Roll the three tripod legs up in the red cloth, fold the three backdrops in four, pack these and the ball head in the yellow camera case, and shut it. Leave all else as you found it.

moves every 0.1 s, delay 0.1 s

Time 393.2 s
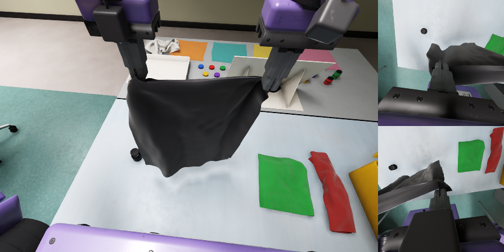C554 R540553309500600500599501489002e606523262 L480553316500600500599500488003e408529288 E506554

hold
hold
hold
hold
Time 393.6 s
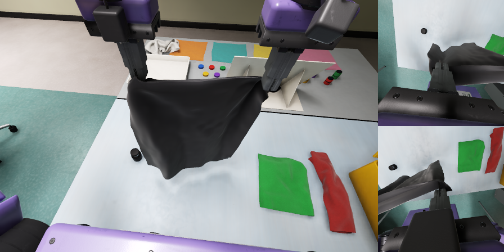C554 R540553309500600500599500489002e606523262 L480553316500600500599500488003e408529288 E506554

hold
hold
hold
hold
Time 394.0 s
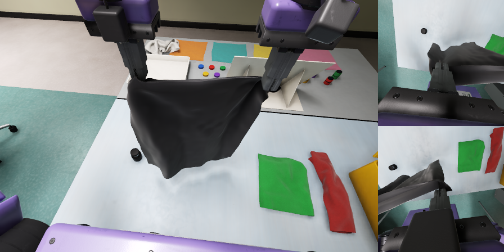C554 R540553309500600500599500489002e606523262 L480553316500600500599500488003e408529288 E506554

hold
hold
hold
hold
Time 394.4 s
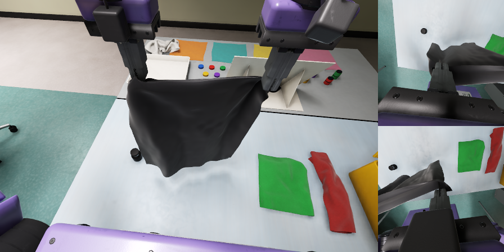C554 R540553309500600500599500489002e606523262 L480553316500600500599500488003e408529288 E506554

hold
hold
hold
R502500499 L498500500
R504500499 L496500500
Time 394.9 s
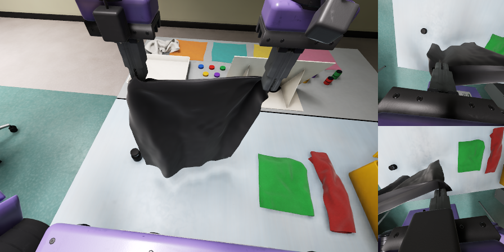C554 R540553309500600500599501489002e606523262 L480553316500600500599500488003e408529288 E506554

R506500499 L494499500
R507499499 L493499500
R508499499 L493499500
R508499499 L493500501
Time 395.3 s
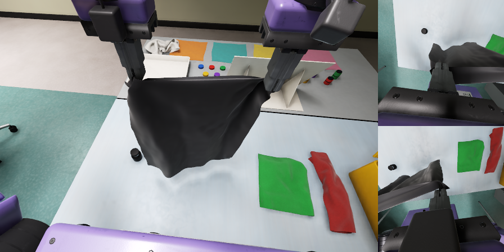C554 R542553309499600500599501489002e607523262 L479553316500600500599500489003e407529287 E506554

R499500500 L501500500
hold
hold
hold
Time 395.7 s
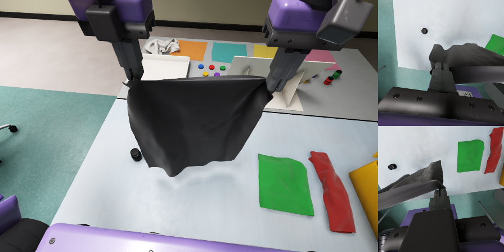C554 R542553308499600500599501489002e607523261 L479553316500600500599500489003e406529287 E506554

hold
hold
hold
hold
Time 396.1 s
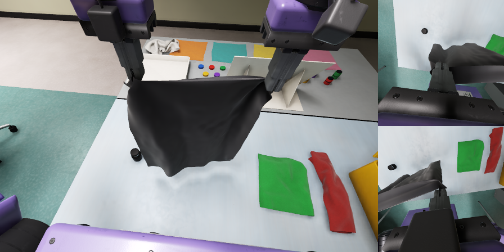C554 R542553309499600500599501489002e607523261 L479553316500600500599500489003e407529287 E506554

hold
hold
hold
hold
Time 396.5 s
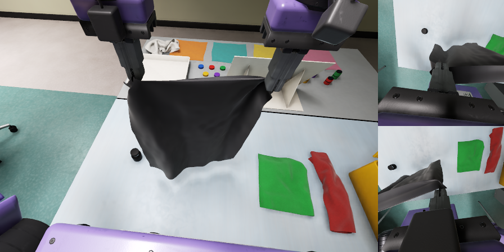C554 R542553308499600500599501489002e607523261 L479553316500600500599500489003e407529287 E506554

hold
hold
hold
hold
